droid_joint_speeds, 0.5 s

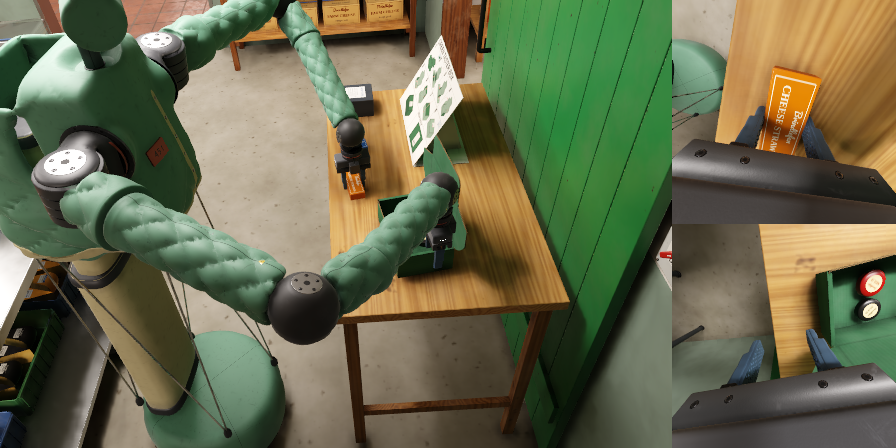R joints 86 29 -102 95 85 -76 50, 796 -34 191, 0 0 -100, -29 96 0, 60. L joints 82 71 -123 119 64 -57 -16, 538 423 17, 0 0 -100, 95 30 0, 49. Torso joints 853. Base. Camera 749 -1006 1263, -14 70 -70, 99 13 -7

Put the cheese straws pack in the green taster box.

[0.00, 0.00, 0.00, 0.00, 0.00, 0.00, 0.00, 0.45, 0.21, 0.02, 0.18, 0.17, 0.24, -0.31, 0.33, 0.57, -0.003, 0.000, 0.000, -0.002]
